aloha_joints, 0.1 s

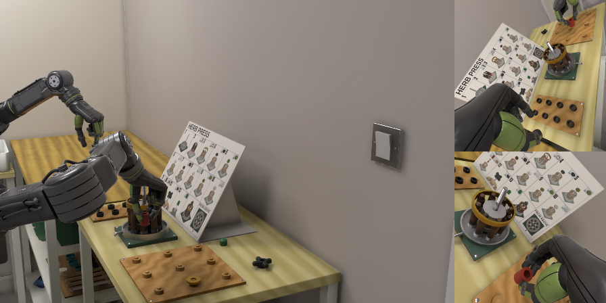R joints 130 61 -113 125 -93 64 -133, 429 -197 117, -2 0 -100, 95 32 -2, 14, tips 15 28 124, 23 60 126, 6 55 125, -10 41 58, -21 40 53. L joints 114 66 -79 104 113 -82 -5, 425 245 214, 0 0 -100, -64 77 0, 12, tips 15 -28 124, 15 -66 126, 7 -43 74, -10 -40 66, -21 -39 60. Torso joints 290. Base. Camera -75 -1425 614, 50 83 -24, 86 -52 0
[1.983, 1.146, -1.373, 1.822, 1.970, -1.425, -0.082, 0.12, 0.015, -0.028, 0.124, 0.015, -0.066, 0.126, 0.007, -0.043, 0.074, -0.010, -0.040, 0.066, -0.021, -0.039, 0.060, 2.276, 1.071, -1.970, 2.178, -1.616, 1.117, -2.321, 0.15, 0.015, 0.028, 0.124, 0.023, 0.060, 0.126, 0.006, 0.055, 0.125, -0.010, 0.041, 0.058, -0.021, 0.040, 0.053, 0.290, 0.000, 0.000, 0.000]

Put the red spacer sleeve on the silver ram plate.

[1.982, 1.147, -1.373, 1.822, 1.970, -1.424, -0.083, 0.12, 0.015, -0.028, 0.124, 0.015, -0.065, 0.126, 0.006, -0.043, 0.073, -0.010, -0.040, 0.066, -0.021, -0.039, 0.060, 2.279, 0.904, -1.928, 2.068, -1.539, 1.103, -2.297, 0.00, 0.016, 0.037, 0.122, 0.023, 0.056, 0.124, 0.006, 0.052, 0.123, -0.010, 0.041, 0.057, -0.021, 0.040, 0.052, 0.291, 0.000, 0.000, 0.000]
